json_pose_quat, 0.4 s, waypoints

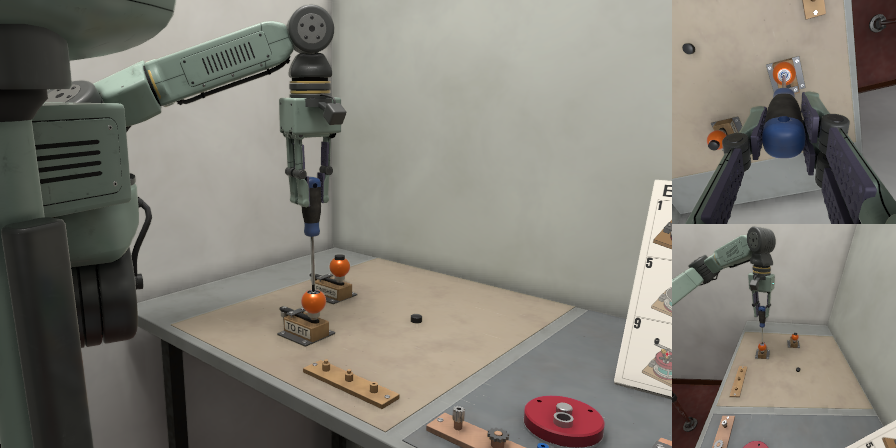R 675 27 248, 0 0 -100, -90 44 0, 29. Camera -93 -492 409, 83 51 -22, 52 -85 0
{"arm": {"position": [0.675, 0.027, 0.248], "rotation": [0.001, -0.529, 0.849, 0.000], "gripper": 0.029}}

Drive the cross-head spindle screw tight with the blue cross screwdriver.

{"arm": {"position": [0.676, 0.027, 0.244], "rotation": [-0.002, -0.400, 0.917, 0.001], "gripper": 0.020}}
